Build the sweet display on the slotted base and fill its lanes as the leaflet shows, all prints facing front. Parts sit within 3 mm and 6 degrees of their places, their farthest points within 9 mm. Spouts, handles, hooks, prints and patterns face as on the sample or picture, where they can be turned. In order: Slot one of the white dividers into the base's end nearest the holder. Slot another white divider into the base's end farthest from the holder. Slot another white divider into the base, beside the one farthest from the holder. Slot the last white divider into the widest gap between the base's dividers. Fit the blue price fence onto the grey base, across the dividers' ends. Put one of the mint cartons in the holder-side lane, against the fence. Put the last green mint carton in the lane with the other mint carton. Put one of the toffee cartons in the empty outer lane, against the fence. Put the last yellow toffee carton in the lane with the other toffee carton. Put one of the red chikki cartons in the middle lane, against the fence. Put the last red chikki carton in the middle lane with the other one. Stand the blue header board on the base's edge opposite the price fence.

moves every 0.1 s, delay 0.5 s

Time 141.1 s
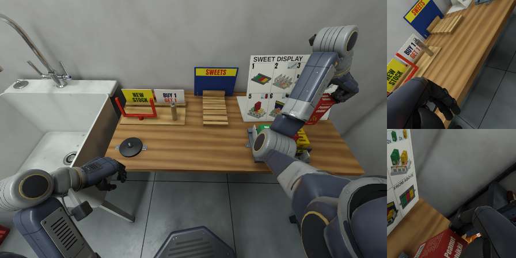C552 R613598356500600500600500503045t515515624i524575625m506575625r490543556l478541551e556603311 L437630297500600500448500415014t515468624i524439626m507440625r490460566l478460559e444635232

R499500499499500500500
hold
hold
hold
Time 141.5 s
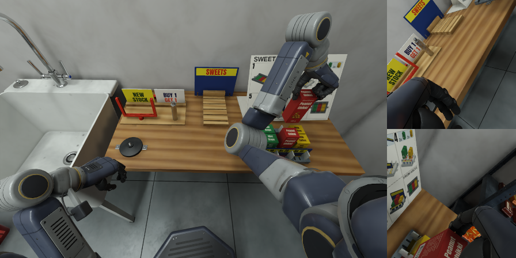C552 R593591353501600500600499498045t515515624i524575625m506575625r490543556l478541551e535598313 L437630297500600500448500415014t515468624i524439626m507440625r490460566l478460559e444635232

R500507499500500501500e494501498
R501517498499501501500e488503495
R501525498e483506491
R501529498e481507489
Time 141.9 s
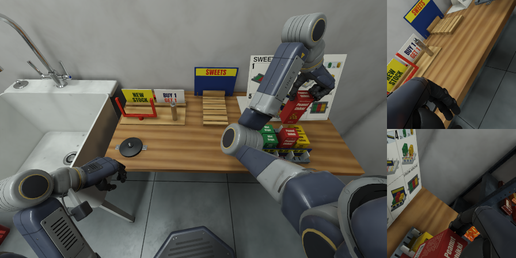C552 R590591353500600499600500497045t515515624i524575625m506575625r490543556l478541551e532598313 L437630297500600500448500415014t515468624i524439626m507440625r490460566l478460559e444635232

R500531497500500501500e483509487
R500532497e490513486
R500532497
R500532497
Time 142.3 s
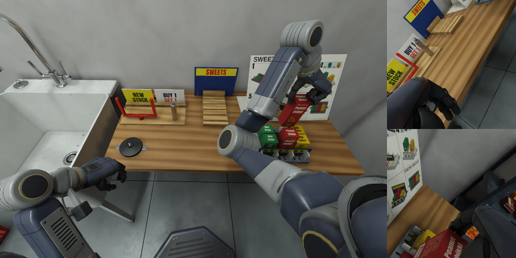C552 R591597353499600498600501496045t515515624i524575625m506575625r490543556l478541551e530599312 L437630297500600500448500415014t515468624i524439626m507440625r490460566l478460559e444635232

R500529497
R500524498
R500517499
R500510499
